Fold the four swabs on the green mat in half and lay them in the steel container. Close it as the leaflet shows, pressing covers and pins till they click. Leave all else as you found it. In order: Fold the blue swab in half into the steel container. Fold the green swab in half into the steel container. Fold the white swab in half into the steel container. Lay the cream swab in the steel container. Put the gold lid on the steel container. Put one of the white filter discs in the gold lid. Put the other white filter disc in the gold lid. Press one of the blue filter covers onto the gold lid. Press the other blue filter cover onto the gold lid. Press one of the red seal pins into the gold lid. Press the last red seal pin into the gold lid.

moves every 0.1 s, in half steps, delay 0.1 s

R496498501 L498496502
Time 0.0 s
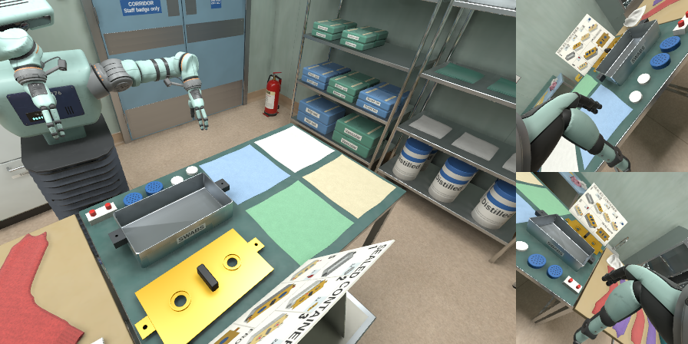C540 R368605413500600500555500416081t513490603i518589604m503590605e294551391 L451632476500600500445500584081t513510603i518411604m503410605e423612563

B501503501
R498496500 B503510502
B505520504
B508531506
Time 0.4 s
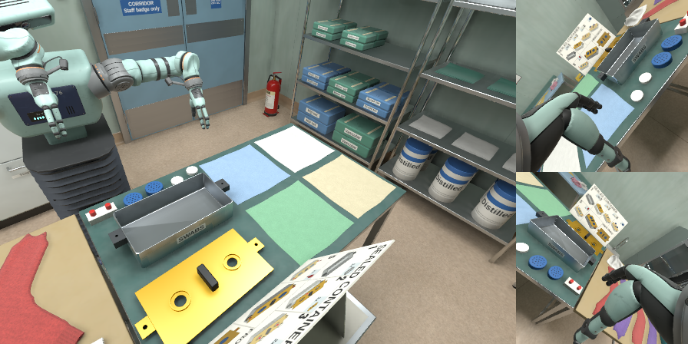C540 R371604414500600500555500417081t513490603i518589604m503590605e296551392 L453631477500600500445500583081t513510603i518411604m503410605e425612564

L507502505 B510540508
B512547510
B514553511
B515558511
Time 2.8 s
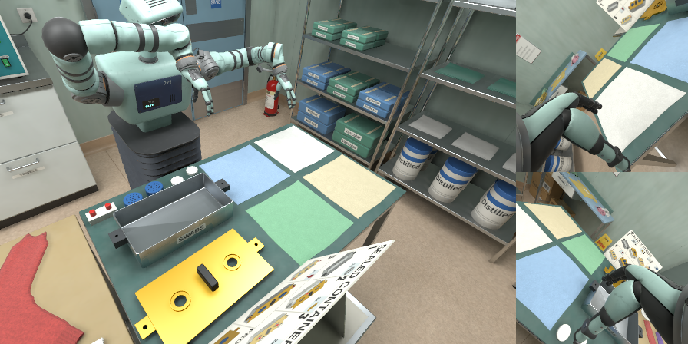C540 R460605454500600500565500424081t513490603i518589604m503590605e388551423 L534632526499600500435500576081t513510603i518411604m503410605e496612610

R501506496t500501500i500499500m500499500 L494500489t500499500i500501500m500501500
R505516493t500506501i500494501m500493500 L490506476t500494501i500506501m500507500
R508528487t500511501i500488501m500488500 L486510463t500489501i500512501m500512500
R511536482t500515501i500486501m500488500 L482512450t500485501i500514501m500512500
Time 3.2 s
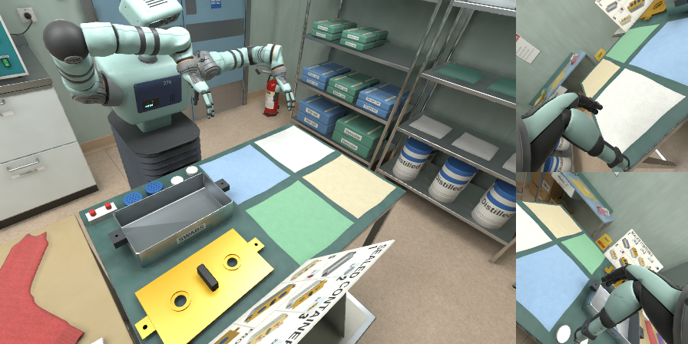C540 R461607453500600500565500424080t513493604i518585605m503586605e389552422 L533633522499600500435499576080t513507604i518415605m503414605e497611609

R514546478t500513500i500488500m500488500 L477516435t500487500i500512500m500512500
R517556474t500506500i500498500m500498500 L475520425t500494500i500503500m500502500
R519558473t501522498i500487499m500491499 L473520422t501478498i500514499m500509499
R519558473t500502500i500498500m500496500 L473520422t500498500i500502500m500504500
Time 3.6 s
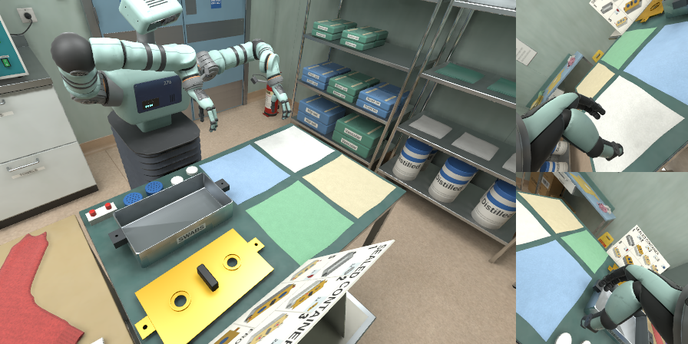C540 R465619448499600500565500424056t513506604i518573606m503575605e393558419 L529638507500600501435499576055t513494604i518427606m504425605e504600601

R519558473t501515498i500491499m500494499 L471520420498502500500t500486498i500509499m500506499
R519558473t500492500i500504500m500500501 L471520420t499508500i500496500m500500501
R519558473500502498500m500501500 L473520422m500499500
R517558474 L473522422e499428380
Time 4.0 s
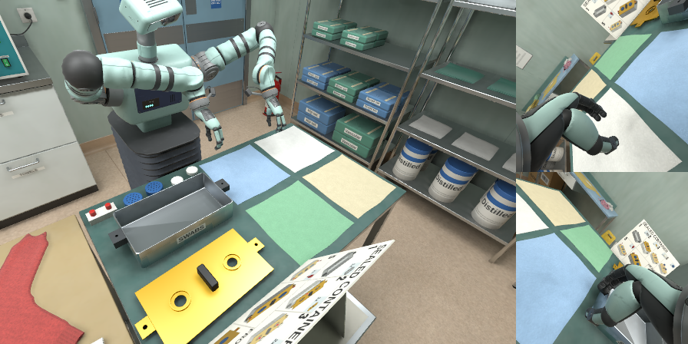C540 R470633441499600500564501423041t513515604i518568605m503570605e397566416 L523644490500600501436499577041t513485604i518433605m504430605e509577581

R519558475 L471522420e498454382
R519558475 L473524420i500499500e501480391
R518560477 L474528426e508506406
R514560478 L476534439e513524425
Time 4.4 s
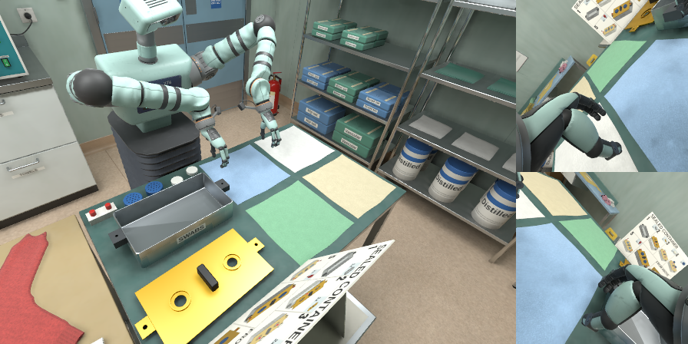C540 R475647436499600500564501423050t513508604i518571605m503571605e402575414 L518650472500600501436499577050t512492604i518430605m504429605e509566556

R508558489 L485540461e512530443
R501552496 L491546484
R498540500 L497538495
R498528502 L498526500e512526490
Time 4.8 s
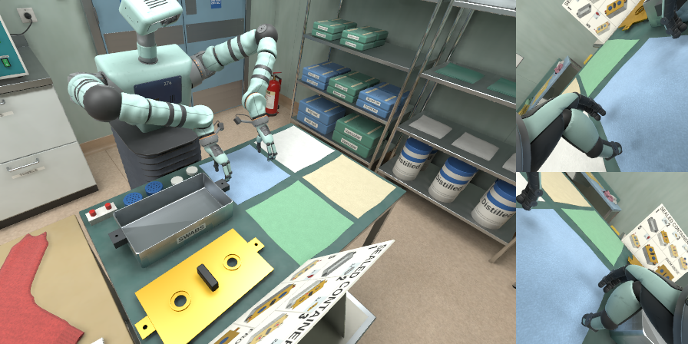C540 R477660433500600500564501423050t513508604i518571605m503571605e405584412 L516660465500600501436499577050t512492604i518430605m504429605e511571543

R498512502 L496512501
L498502502
hold
hold
hold
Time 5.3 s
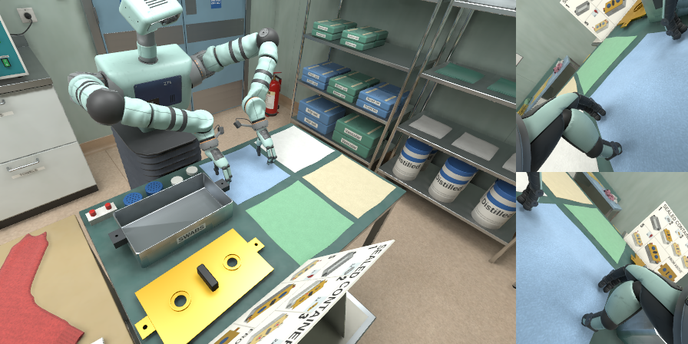C540 R477663433500600500564500423050t513508604i518571605m503571605e406587412 L516663465500600500436500577050t512492604i518430605m504429605e512574542

hold
R496496499 L496494501
R496494501
R496494501 L496494501
hold
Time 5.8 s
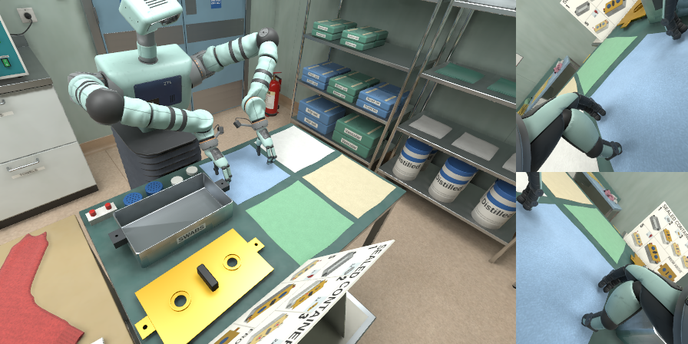C540 R477662433500600500564500423050t513508604i518571605m503571605e406587412 L515662465500600500436500577050t512492604i518430605m504429605e512574542

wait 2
L498498502
R498500500 L498502502
R498502500 L498504500
R496502501 L496504499
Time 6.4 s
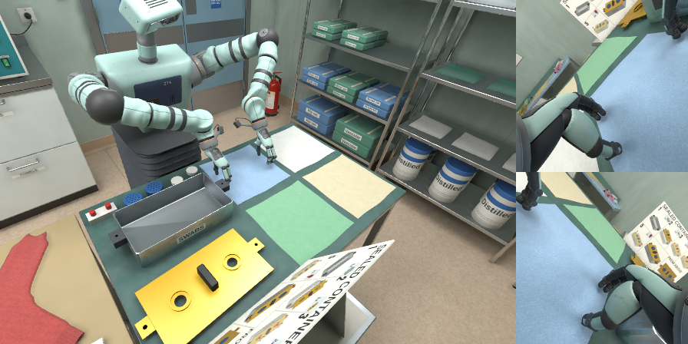C540 R477663433500600500564500423050t513508604i518571605m503571605e406587412 L515663465500600500436500577050t512492604i518430605m504429605e512574542

R496502501 L496502499
R498502500 L498502502
R498502500 L498502502
L498502502
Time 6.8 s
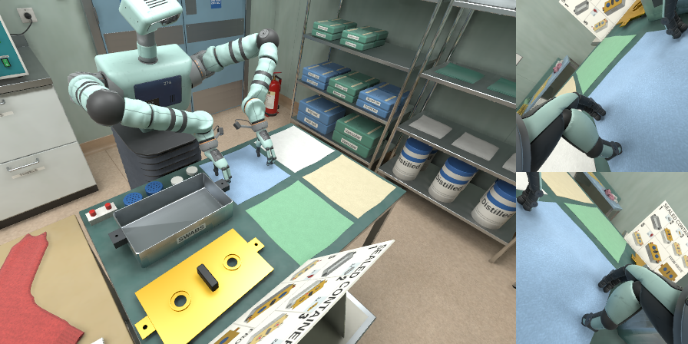C540 R477664433500600500564500423050t513508604i518571605m503571605e406587412 L515664465500600500436500577050t512492604i518430605m504429605e513575542

R498500502 L498502500
hold
R498500500 L496500501
Lm500500501
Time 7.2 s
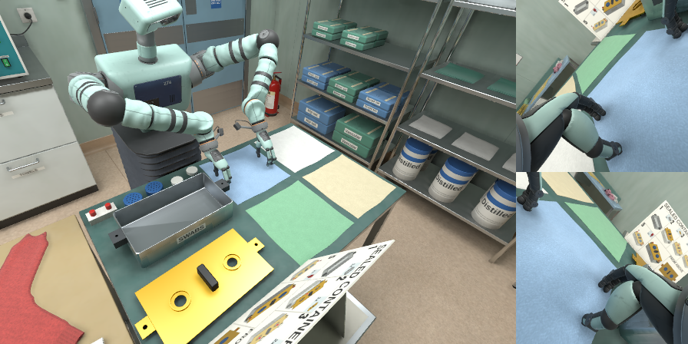C540 R477664433500600500564500423050t513508604i518571605m503571605e406588412 L515665465500600500436500577050t512492604i518430605m504429605e513575541

R498500500 Lt501500500
hold
Rm500500501
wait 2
Rt500506500i500495500m500495500 Lt500494500i500505500m500505500
R496502499
Ri500495500 Li500505500
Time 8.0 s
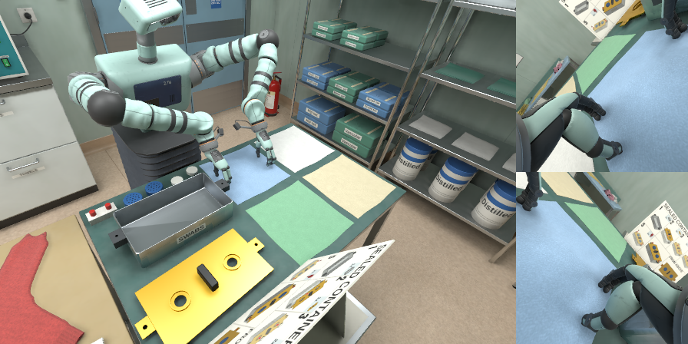C540 R477665433500600500564500423049t513508604i518570605m503570605e406588412 L515665465500600500436500577049t513492604i518430605m503429605e513575541

R496502501t500505500i500495500m500495500 Lt500495500i500505500m500505500
Ri500495500m500500501 Li500505500m501500500
Ri500495500 Lt500496500i500505500
Rt500504500i500495500 Lt500496500i500505500
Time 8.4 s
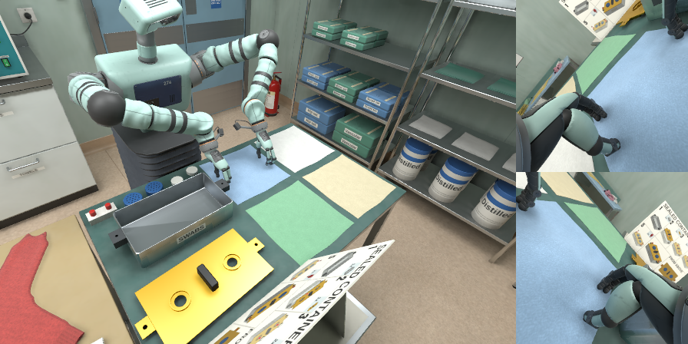C540 R477665433500600500564500423041t513513604i518564605m504569605e406588412 L515665465500600500436500577041t513486604i518436605m503430605e513575541

Rt500504500i500495500m500499500 Lt500496500i500505500
Ri500495500m500499500 Lt500496500i500506500
Rt500504500i500495500 L498502500t500496500
Ri500494500 Lt500496500i500502499
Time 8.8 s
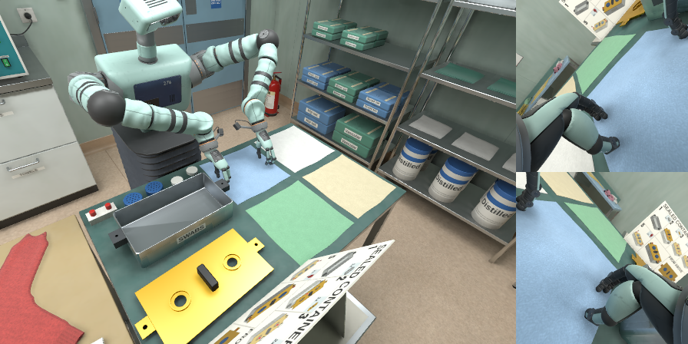C540 R477665433500600500564499423036t513516604i518560606m504570605e406588412 L515665465500600500436500577038t513484605i518438606m504429605e513575541

R496502501t500504500i500493500 Lt500496500m499499500
Rt499504500i500498499 Lt500496500
R496502501t499504500 L498500502t500495500
Rt500504500 Li500499500
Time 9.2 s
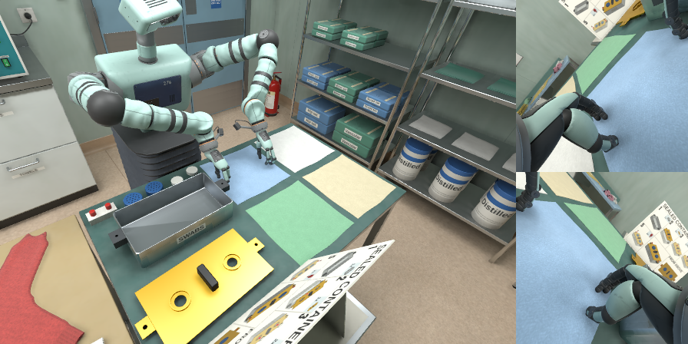C540 R477664433501600500564499423032t513520605i518559606m504569605e406588412 L515665465500600500436500577035t513482605i518440605m503429605e513575541

Rt500504500 Lt500495499
Rt500504500i500501500 Lt500494499
R498502500t500505500i500501500 L500502500
R498504500m500499500 Lt500496500
Rt500506499 Lt500496500
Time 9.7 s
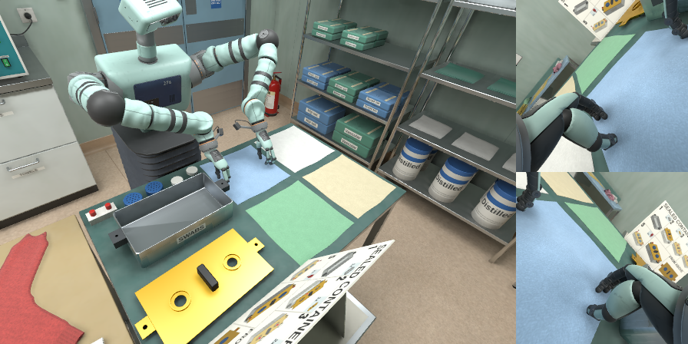C540 R477664433500600500564500423030t513522605i518558605m504570605e406588412 L515665465500600500436500577032t513479604i518439605m503429605e513575541

Rt501511497i500495499m500496499 L500504500
Rt503528488i499483495m500489498 Lt500495499i500499500
R500502498t506541475i499473488m500483496 Lt501492498i500504500m500503500
R498502500t506536474i499474487m500482495 L500502500t503473490i499516496m501510499
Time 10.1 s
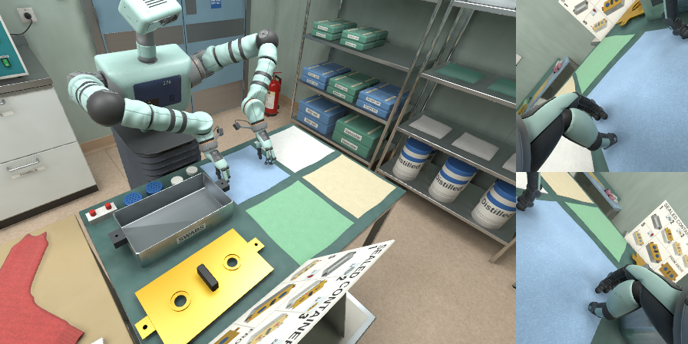C540 R477665433500600500564500423016t514532603i518553604m504569605e406588412 L515665465500600500436500577032t512478605i518439605m503428605e513575541

Rt505525481m500487496 Lt506459478i499527490m501516497
Rt500483508i501505503m500504503 L498498502t506461474i499527487m501518496
R498496502t501485509i500505504m500502505 L495496503t504475482i500520490m500517496
Rt502486509i500505504m500501504 Lt505479485i501522489m500510497
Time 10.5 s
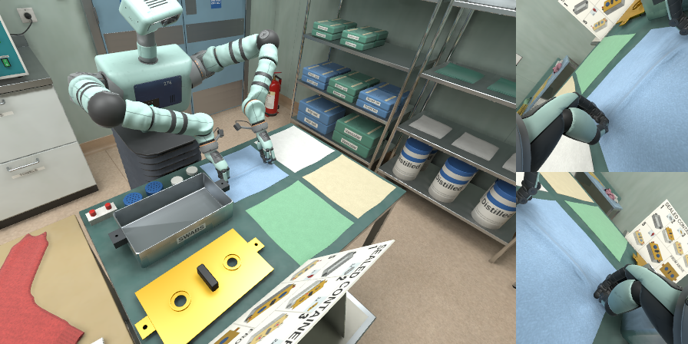C540 R477666433500600500564500423000t511548596i518545602m503554602e406588412 L515665465500600500436500577000t514455596i516451602m504440603e513575541

Rt502495504i500500502m500498502 Lt505478485i499523489m500506499
Rt501502501i500497500m500496500 Lt506477483i499524488m500504499
Rt501504500i500495500m500495500 Lt507476482m500505500
Rt501506500i500495500m500495500 Lt507476481i499523487m500506499
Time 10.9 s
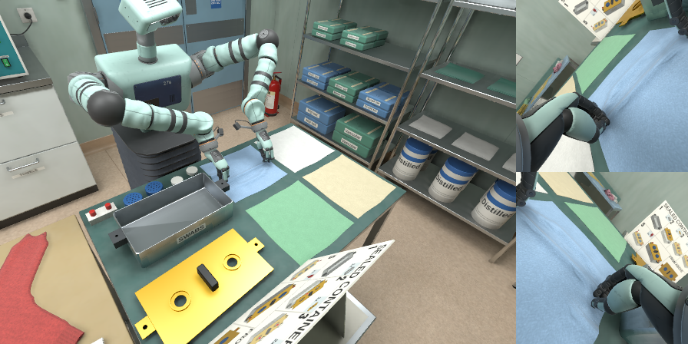C540 R477665433500600500564500423005t512534605i518548605m503555605e406588412 L515665465500600500436500577000t511452597i517454602m504448601e513575541

Rt501506499i500495500m500495500 Lt502516508i500492503m500493504
Rt501501499i500495499m500494500 Lt502511508i501495504m500500503
Ri500494498m500498499
Rt503522492i499489495m500493497 Lt503505504i500500502m500503501
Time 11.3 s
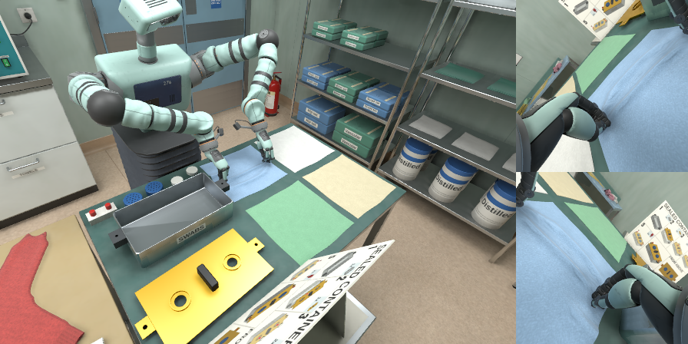C540 R477664433500600500564500423000t512535606i518543606m503552606e406588412 L515665465500600500436500577000t510456600i518454604m503445604e513575541

Rt506539480i497479488m501488494 Lt502499501i500504500m500504500
Rt510551464i496471480m501483491 Li500505500m500505500
Rt511545465 Li500506499m500505500
Rt511541467i496475482 Li499506499m500505500
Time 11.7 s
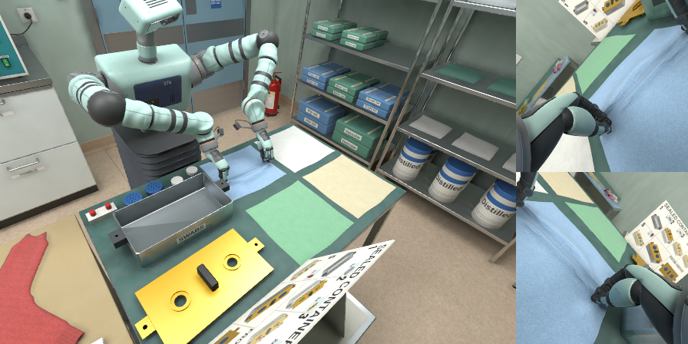C540 R477665433500600500564500423000t511544603i518538604m504550605e406588412 L515665465500600500436500577000t512461605i518454606m503448605e513575541

Rt511537469i497477483 Li499507498m500506499
Rt510533472m502487493 Lm500501499
Rt510531473i497478484 Lt504478491i498514494m500507497
Lt507462477i497525486m501512494
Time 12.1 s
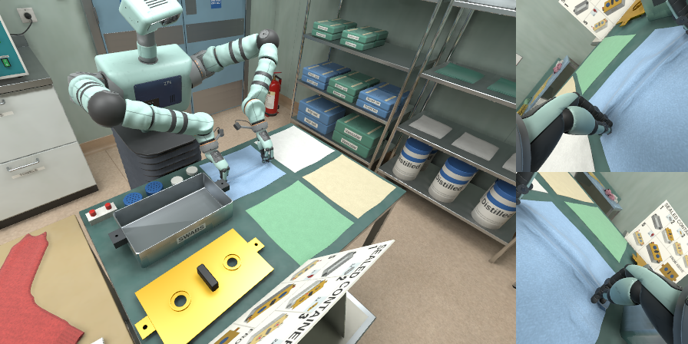C540 R477665433500600500564500423000t511553599i517536602m503547604e407588412 L515665465500600500436500577000t511462605i518457606m503452605e513575541

Lt511454464i496532478m501516491
Lt511458466i497530479
Lt511461468
Lt510463469i497524483
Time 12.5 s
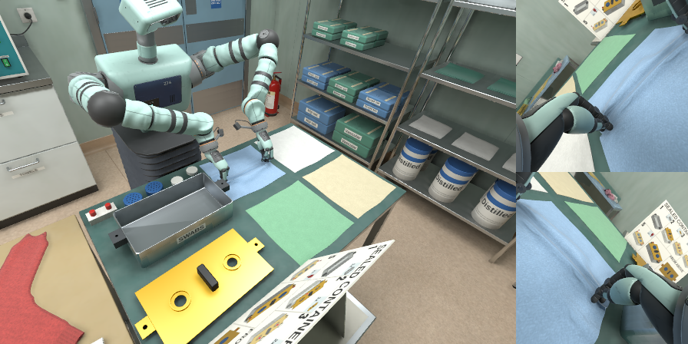C540 R477665433500600500564500423000t512553599i518536603m504547604e406588412 L515665465500600500436500577000t511453602i517464603m504453604e513575541

Li497523483m501514492
hold
hold
Lm502513493
Lt510470474i497523484m502510495
